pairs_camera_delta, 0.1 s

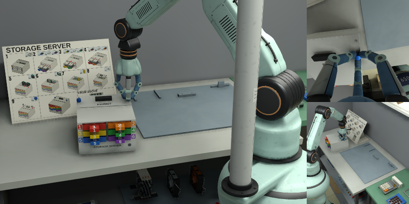R -92 -22 1501, -3 91 42, 90 21 -38, 10, tips 0 -13 146, 11 6 146, -12 7 146. Base. Camera 763, 2 -90 -43

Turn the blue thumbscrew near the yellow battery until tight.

position x=+0 y=+0 z=-1 rotation rx=+0.4 ry=-15.2 rz=-7.2 grip=+2 thumb thumb_x=+0 thumb_y=-2 thumb_z=+0 index index_x=+2 index_y=+2 index_z=+0 middle middle_x=-2 middle_y=+0 middle_z=+0 | base forward=+0 left=+0 turn_left=+0.0
